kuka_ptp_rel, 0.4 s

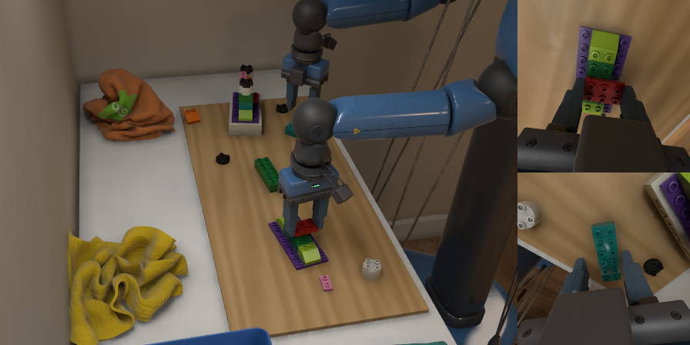R joints -6 -21 109 0 -88 -42, 301 -193 72, 0 1 -100, 74 -67 -1, 44. L joints -6 -5 92 0 -88 -74, 401 182 58, 0 0 -100, -98 -18 0, 47. Torso joints 782. Base. Camera 693 989 825, -19 -77 -61, -98 22 4

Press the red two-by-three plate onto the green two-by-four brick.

R: PTP_REL {A1 1.68, A2 -0.59, A3 -0.09, A4 0.01, A5 0.86, A6 -0.62}
L: PTP_REL {A1 -0.02, A2 -0.08, A3 0.11, A4 -0.01, A5 -0.01, A6 0.02}
L: GRIP(37.2)
